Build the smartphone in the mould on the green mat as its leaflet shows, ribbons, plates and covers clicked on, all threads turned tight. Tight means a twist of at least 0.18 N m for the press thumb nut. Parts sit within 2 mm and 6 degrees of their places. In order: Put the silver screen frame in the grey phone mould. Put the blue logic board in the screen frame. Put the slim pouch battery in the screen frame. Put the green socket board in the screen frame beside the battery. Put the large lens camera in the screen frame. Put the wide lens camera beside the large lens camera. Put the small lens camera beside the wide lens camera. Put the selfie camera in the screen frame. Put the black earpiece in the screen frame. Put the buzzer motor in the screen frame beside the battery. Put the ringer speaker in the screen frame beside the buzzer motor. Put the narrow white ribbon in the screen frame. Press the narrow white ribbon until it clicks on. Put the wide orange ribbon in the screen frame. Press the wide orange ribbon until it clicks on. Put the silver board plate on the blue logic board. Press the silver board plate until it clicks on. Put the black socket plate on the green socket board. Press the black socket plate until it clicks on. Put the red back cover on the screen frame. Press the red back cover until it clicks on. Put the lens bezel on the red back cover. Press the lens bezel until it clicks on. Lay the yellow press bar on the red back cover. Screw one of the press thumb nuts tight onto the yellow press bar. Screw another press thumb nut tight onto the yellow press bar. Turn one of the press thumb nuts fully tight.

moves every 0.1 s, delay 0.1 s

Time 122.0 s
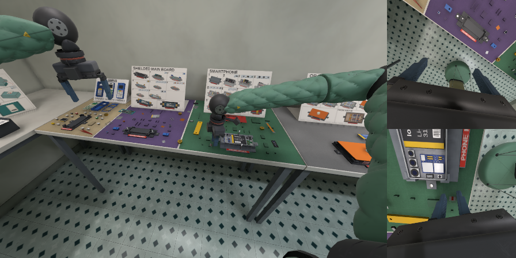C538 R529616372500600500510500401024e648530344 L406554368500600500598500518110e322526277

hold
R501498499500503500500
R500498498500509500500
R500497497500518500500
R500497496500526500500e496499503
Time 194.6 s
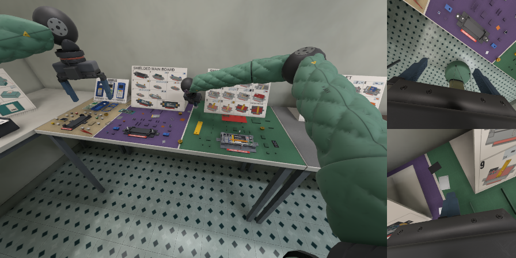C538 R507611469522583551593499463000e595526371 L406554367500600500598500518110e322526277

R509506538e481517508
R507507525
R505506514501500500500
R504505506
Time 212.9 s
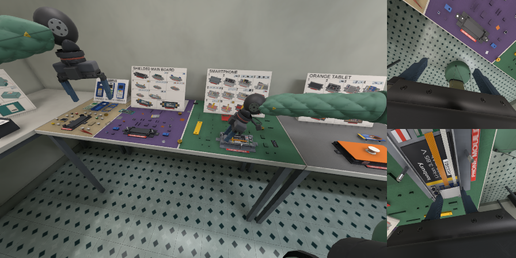C538 R544613380460591507482500402043e675540315 L405554368500600500598500518110e322526278

hold
R500500499
hold
hold
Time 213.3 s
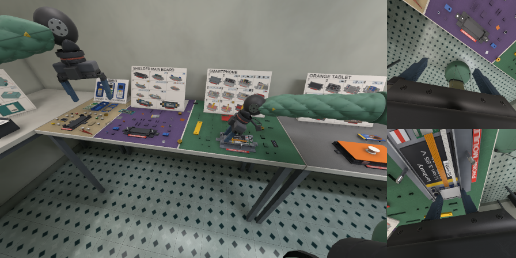C538 R544614380460591507482500402043e675540315 L405554368500600500598500518110e322526278

hold
hold
hold
R500498498
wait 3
R500499499500500500514
hold
hold
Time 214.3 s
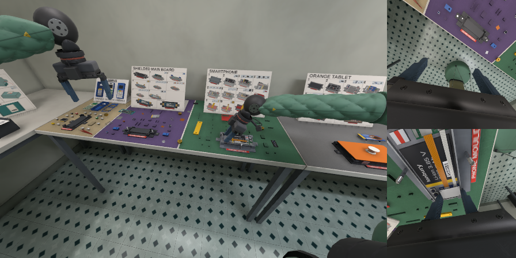C538 R545614379460591507482500402043e675540315 L405554368500600500598500518110e322526278

hold
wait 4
R499497499
R500497499500500498460
R501497499499500491460
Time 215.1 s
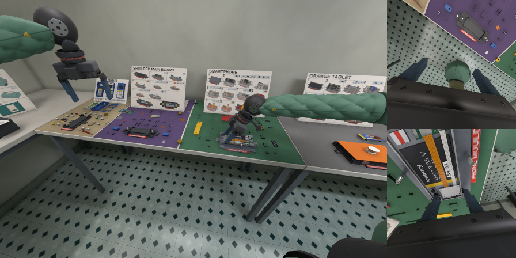C538 R545613379460591507482500402057e675540315 L405554368500600500598500518110e322526278

R502497498497500483460
R503499498496500477460e466472539
R503501498495500474477
R503501499497500480500
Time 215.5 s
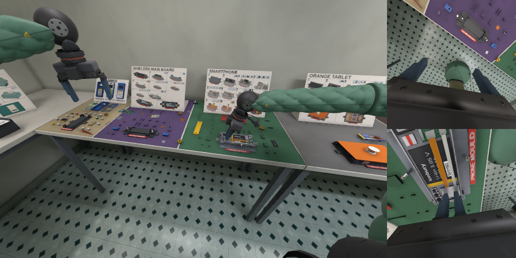C538 R546614379485599503482500402000e664530328 L405554368500600500598500518110e321526278

R502501499499500489500
R502501498499500495500
R501502498
R500506499
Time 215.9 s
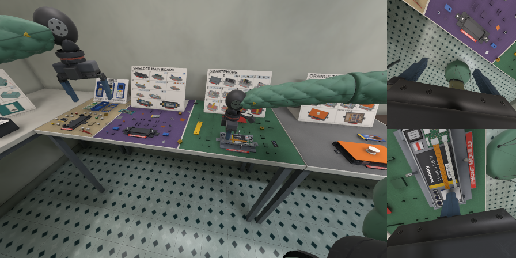C538 R547615379500600500482500402000e660527332 L405554368500600500598500518110e322526277

R500508499
R500507499
hold
R500502499
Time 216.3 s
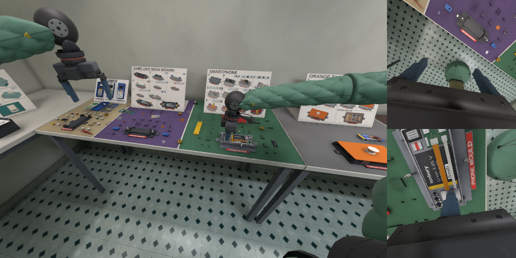C538 R547616379500600500482500402000e660528333 L405555368500600500598500518110e322526278

R500498499
hold
R500498499
hold
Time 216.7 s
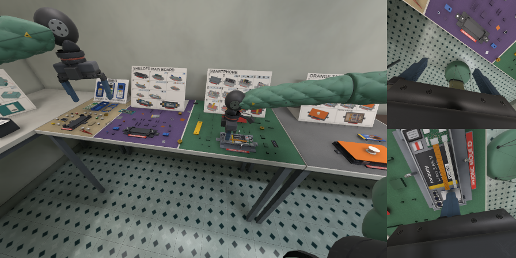C538 R547615379500600500482500402000e660528332 L405554368500600500598500518110e322526278

hold
R500498499
hold
R500497500
R499494501500499500500
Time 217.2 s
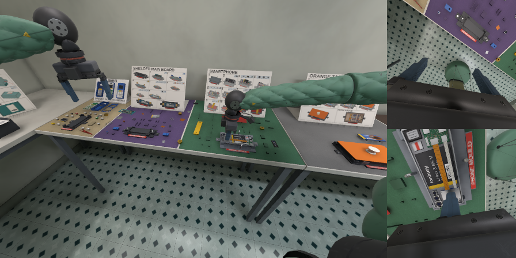C538 R547615379500600500482500402000e660528333 L405554368500600500598500518110e322526278

R496491506500496499500
R491489513500491497500
R484489524500485496500e470486526
R478490535500478494500e460484533
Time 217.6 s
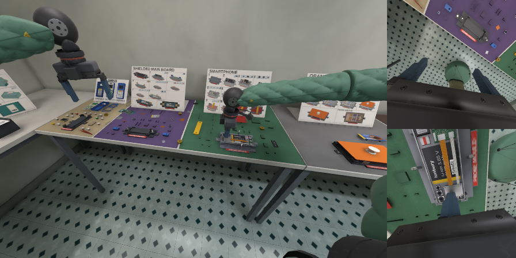C538 R545612382502600500489500401000e657526335 L405554368500600500598500518110e321526278

R473492545501472492500e450487539
R469496551502469491500e444491541
R467498554504466491500e443493538
R467499555505465491500e444496534
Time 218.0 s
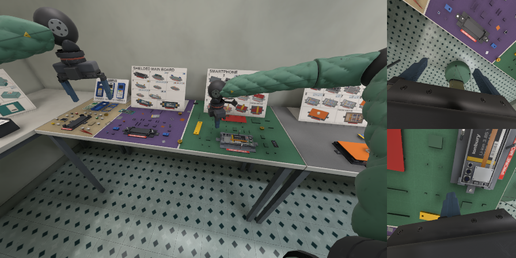C538 R532610403514599505534500406000e633518353 L406555368500600500598500518110e322526277

R467499555506465492500e447500530
R466498556507465493500e451502526
R467498556508465494500e456505522
R469499556509466495500e461508519
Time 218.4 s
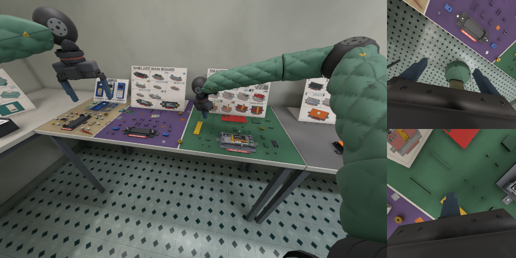C538 R519610424519596519572499431000e617517361 L406554368500600500598500518110e322526277

R473499556509469496500e467511516
R478498558509473497500e472514514
R486499559507479499500e473517514
R493498562505485500500
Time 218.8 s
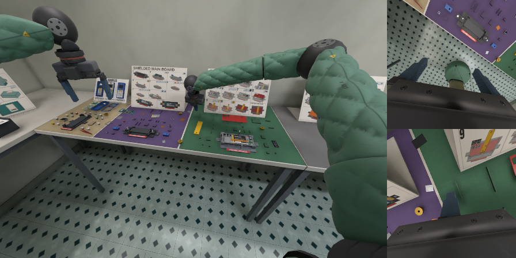C538 R506610449512592537595499470000e604520367 L406554368500600500598500518110e322526277

R500498564504492500500
R507499563502497500500
R510501562
R511504554
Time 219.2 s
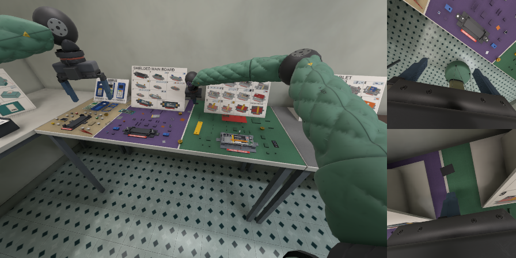C538 R505610480507591542599499485000e590529373 L406555367500600500598500518110e322526277

R509507543
R507509532
R505509520
R505508509
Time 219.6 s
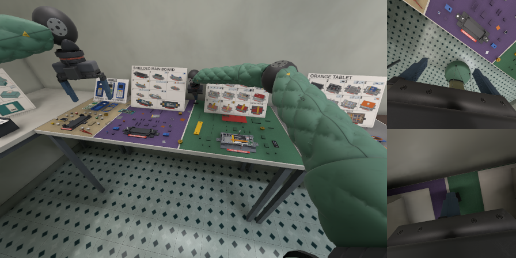C538 R508614497507591542599499485000e581537376 L406555367500600500598500518110e322526276

R503505502
hold
hold
hold
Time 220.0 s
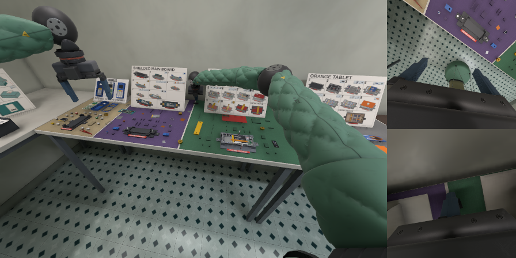C538 R508616498507590543599499484000e581538376 L406555367500600500598500518110e322526277

hold
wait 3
R503498498
hold
hold
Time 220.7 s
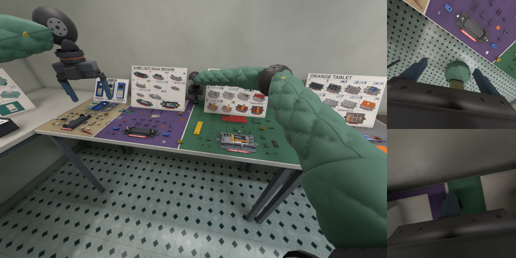C538 R509616498507590543599499484000e582538376 L406555367500600500598500518110e322526277

hold
R501500496
R501502493
R501503493
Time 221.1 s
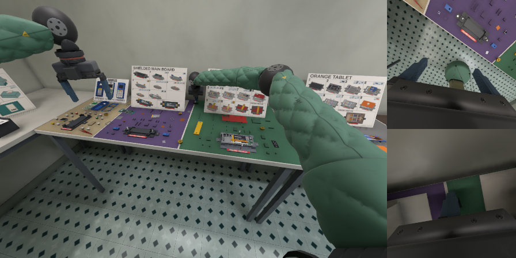C538 R509617497507590543599499484000e583538376 L406555367500600500598500518110e322526277

R501503494
R501504495
R501503498
R501501499
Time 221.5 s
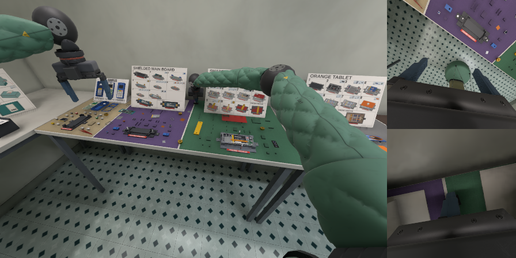C538 R509619496507590543599499484000e583538376 L406555367500600500598500518110e322526277

R501500499
hold
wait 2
R501500499
R501502499
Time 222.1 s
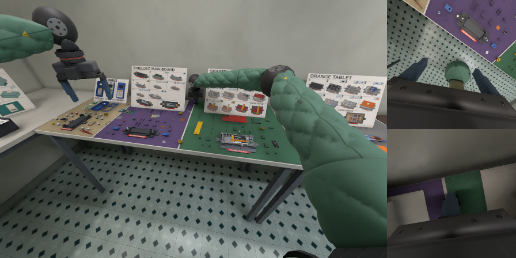C538 R509619496507590543599499484000e583539376 L406555367500600500598500518110e322526277

R501502499
R501500498
R501500497
R501500495e491505502
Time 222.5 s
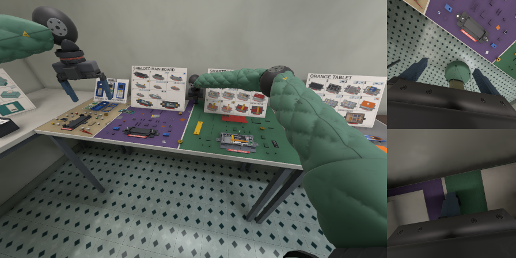C538 R509620496507590543599500484000e583539376 L406555367500600500598500518110e322526277

R501500492
R500500489
R500500487
R499500485
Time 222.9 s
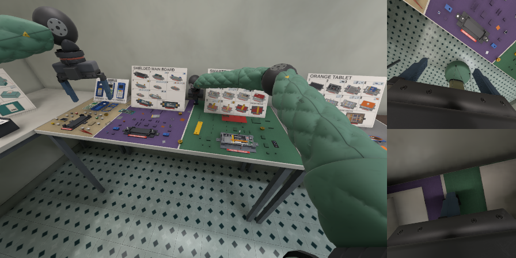C538 R508620492507590543599500484000e586537375 L406555367500600500598500518110e322526277

R499500483
R499500481
R500500480
R500501479
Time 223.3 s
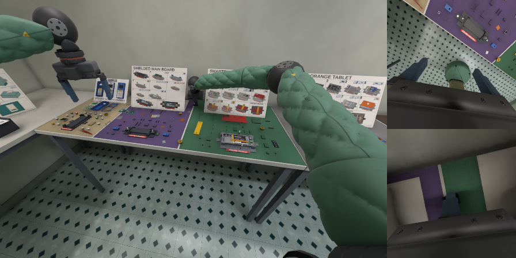C538 R508620485507590543599500484000e591534374 L406555367500600500598500518110e322526277

R499501479
R499501479
R499501480
R499501481
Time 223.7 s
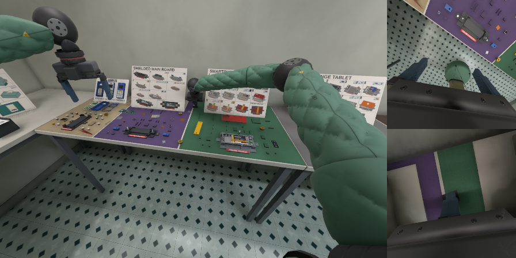C538 R507620477507590543599500484000e595532372 L406555367500600500598500518110e322526277

R499501482e500499499
R500501483
R500501486
R501501488
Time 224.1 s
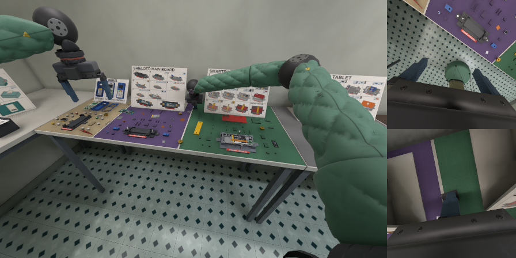C538 R506620470507590543599500484000e597529371 L406555368500600500598500518110e322526277

R501501491
R501500494
R500498497
R500495499
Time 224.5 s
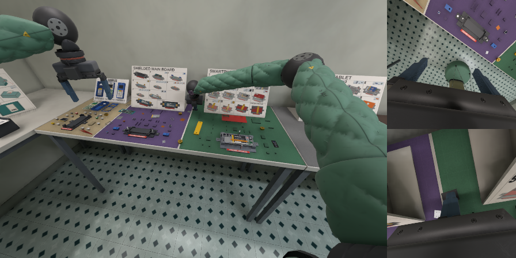C538 R506620467507590543599500484000e599528371 L406554368500600500598500518110e322526277

hold
hold
hold
hold
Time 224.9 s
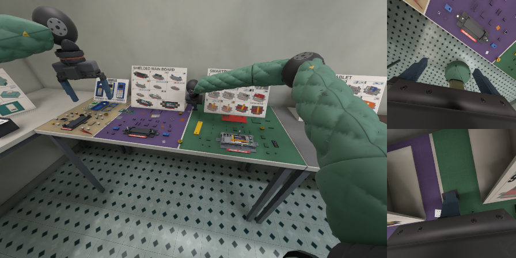C538 R506619467507590543599499484000e599528371 L406554367500600500598500518110e322526277

R501498499
R501498501
R501498505
R501499508
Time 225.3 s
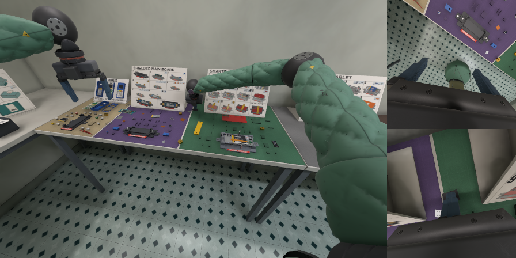C538 R506619468507590543599499484000e598528371 L406554367500600500598500518110e322526277

R501499509
R501499506
R501498502
R501499500
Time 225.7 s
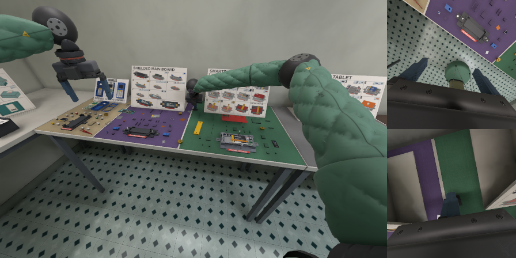C538 R506619471507590542599499484000e597529371 L406555367500600500598500518110e322526277

R501502500
R501503499
hold
hold
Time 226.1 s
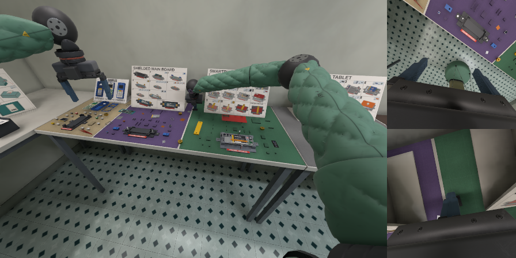C538 R506620471507590543599499484000e596530372 L406554367500600500598500518110e322526277

R501500498
R501500496
R501500493
R501501490
R501501488
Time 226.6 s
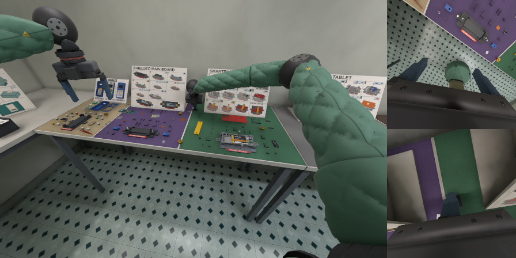C538 R506620470507590543599499484000e597529371 L406555367500600500598500518110e322526277

R500501487
R500501486500501500500
R499501484500502500500
R499501484500504500500
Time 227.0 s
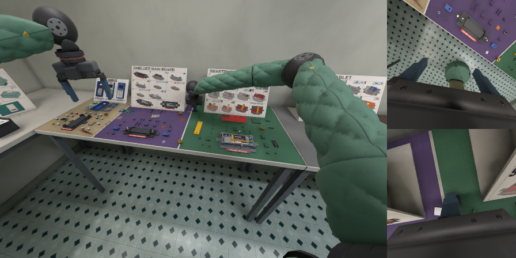C538 R505620464508590543599500483000e599528370 L406554367500600500598500518110e322526277

R498501482500505500500
R498501483499505500500
R498501483499506500500
R498501482500507501500e492499502
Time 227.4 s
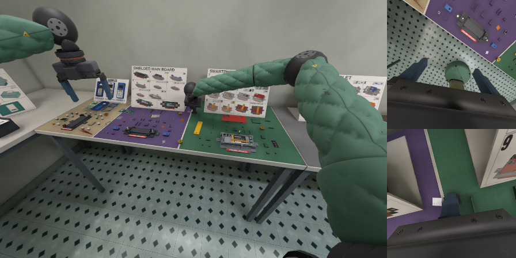C538 R504620458511590543597500476000e600526370 L406554368500600500598500518110e322526277

R496501483500508501500e489500503
R494501484499510500500
R493501485499511500500
R493501486500511500500
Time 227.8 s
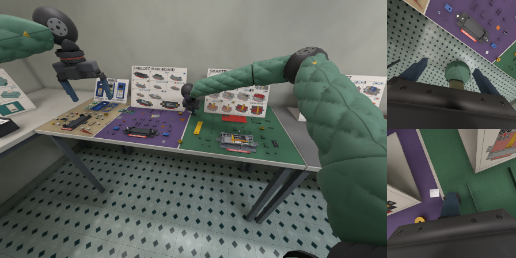C538 R502620451516590541593500463000e596524371 L406554368500600500598500518110e322526277

R494501487500511500500
R495501488499510500500
R496501489499508500500
R496501491500507500500
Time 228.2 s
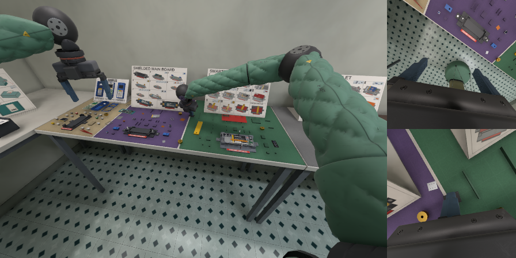C538 R499620446522590538586500450000e592523371 L406554368500600500598500518110e322526277

R497501494500505501500
R498501495500503501500
R500499497
R500496498499501500500
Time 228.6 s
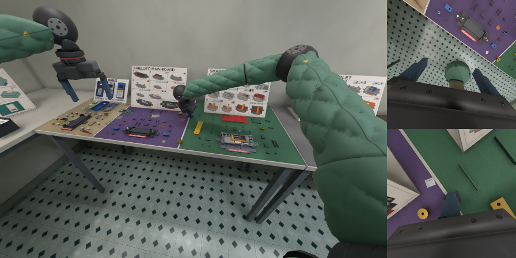C538 R498620444524590537583500444000e591523372 L406554368500600500598500518110e322526277

R501495499
hold
hold
hold
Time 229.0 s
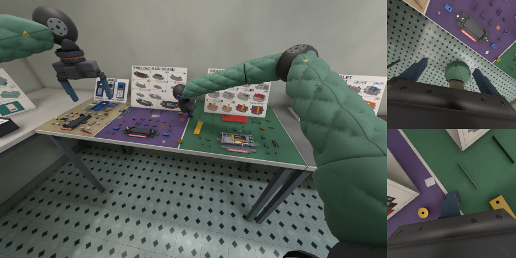C538 R498619443525590536582500443000e591523371 L406554367500600500598500518110e322526277

hold
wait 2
R500498500
hold
hold
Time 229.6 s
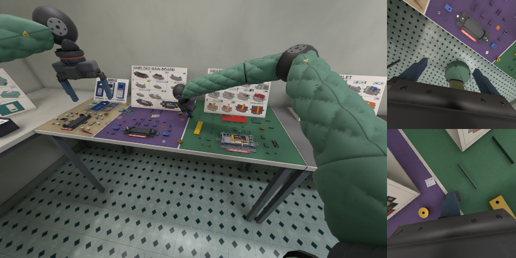C538 R498618443525590536582500443000e591522371 L406554367500600500598500518110e322526277

hold
R502500500
R503501501
R502502501
R501503500
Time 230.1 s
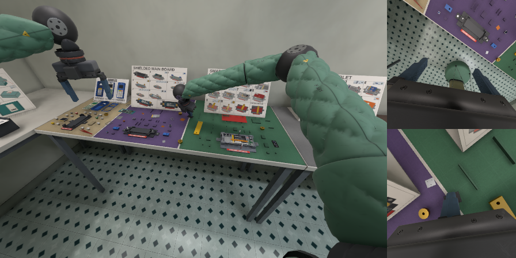C538 R498619444525590536583500443000e591523371 L406554367500600500598500518110e322526277

hold
R501501499500499500500
R501501498500498500500
R501501497500496500500
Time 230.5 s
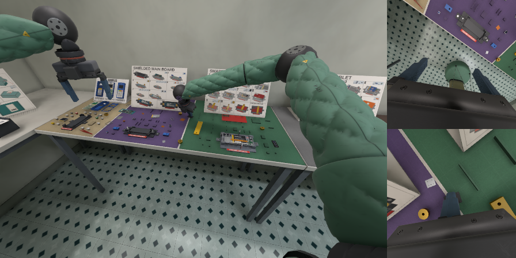C538 R498620444524590536583500445000e591523372 L406554368500600500598500518110e322526277

R500501496500493500500
R500501495500491500500
R499501494500489500500
R499501493499488500500
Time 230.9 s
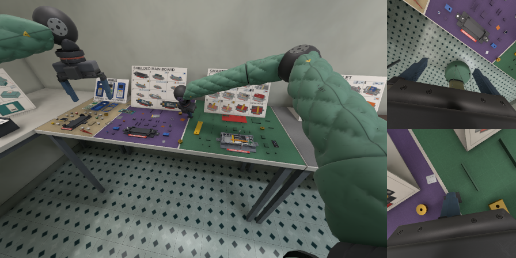C538 R497619443521590539589500454000e593523371 L406554368500600500598500518110e322526277

R499501493499488501500
R499501494500489501500
R500501496500491500500e500503501
R500501496499494500500
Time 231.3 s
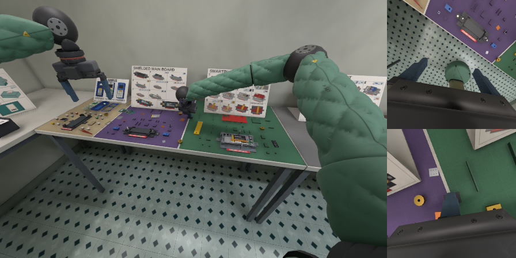C538 R496620441513590542596500470000e597522370 L406554368500600500598500518110e322526277

R500498498
R501496498
R501495499500500500500
hold
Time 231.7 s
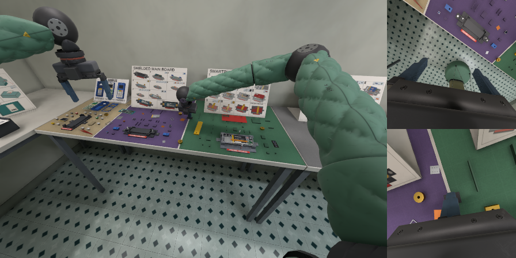C538 R496619440512590542596500472000e598522369 L406555368500600500598500518110e322526277

hold
hold
R501496499499502501533
R501494499497506501500
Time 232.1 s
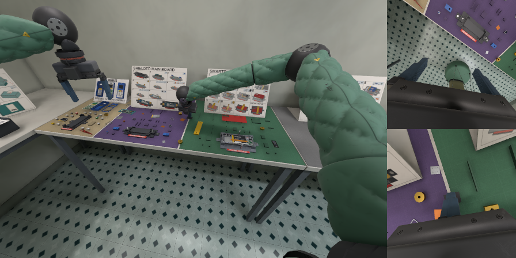C538 R496618440512590541596500471000e598522369 L406555367500600500598500518110e322526277

R501492499492515503500
R501493499487524506500
R501495499484532510500
R501498498483536514500e495521506
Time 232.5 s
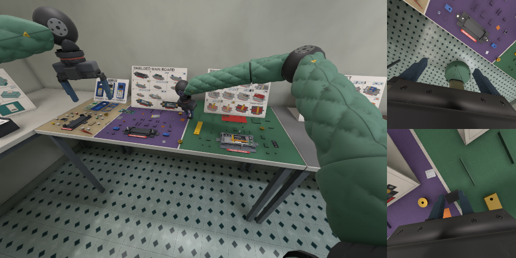C538 R496616440515596525585500448033e596523370 L406555368500600500598500518110e322526277

R502499497483539517500
R501498498486539519500
R501499498489539521500
R501499498493538522500
